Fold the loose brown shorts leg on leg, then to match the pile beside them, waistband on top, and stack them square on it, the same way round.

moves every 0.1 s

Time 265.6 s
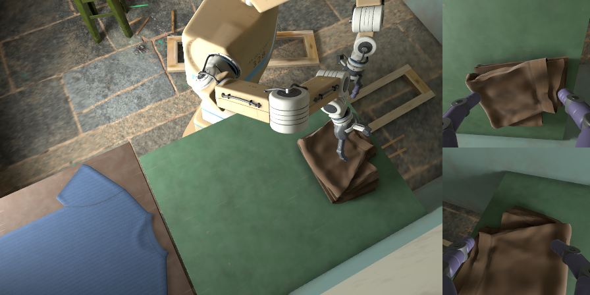C571 R618737334555576466433517428099t500437646i500552647e542657330 L612741380498595468593513535100t500563646i500446647e615668457

R510510508498495499500i500496500 L505509500498501498500i500504500
R510511509498494499500i500496500 L505509499i500504500
R509511508498494500500i500496500 L505509499498500498500i500504500
R509511508498494500500i500496500 L505509499498501498500i500504500
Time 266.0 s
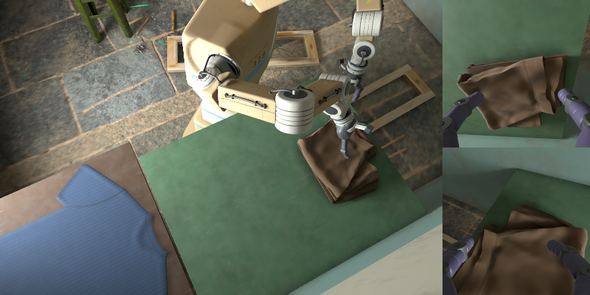C571 R623743337558575469439515422095t500436646i500548647e546661331 L615746379500594466594512533096t500563646i500450647e617672457

R510510508498495499500i500496500 L505509499498501498500i500504500
R510511509498495499500i500495500e509509505 L505509499498501498500i500504500
R509511508498494499500e509509505 L505509499498501498500i500504500
R509511508498494499500i500495500 L505510499498501498500i500504500
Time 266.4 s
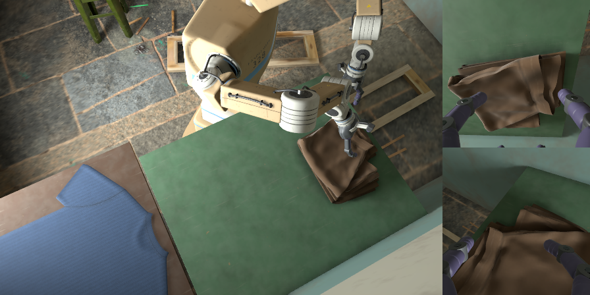C571 R628748340561573471446513417091t500436646i500543647e549665333 L618750378502593463594510531092t500563646i500455647e618675458

R509511508498494499500i500495500 L505510499498500498500i500504500
R509512508498494500500i500495500 L504510498498500498500i500505500
R509512508497494500500i500495500e508517500 L504511498498501498500i500505500
R509512508497494499500i500495500e508520498 L505511498498501497500i500505500
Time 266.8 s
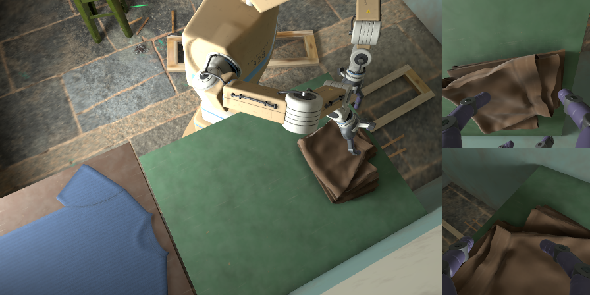C571 R632754344564572474454510412086t500436646i500538647e553670334 L620756377505592461595508530087t500563646i500459647e619678458

R509511507497494499500i500495500e507518499 L505511499498501497500i500505500
R509511508497494499500i500495500e507514503 L504511499498501497500i500505500
R509512508497494499500i500495500e506512504 L504511498498501498500i500505500
R508512508497494499500i500495500e505515501 L504511498498501498500i500505500
